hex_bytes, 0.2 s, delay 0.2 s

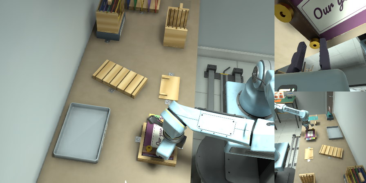R 144 994 536, 0 100 0, 50 0 86, 32. Camera 1859, 2 78 62, 100 -3 0

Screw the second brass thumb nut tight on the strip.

84C7FB8057FC7FD27D8F9
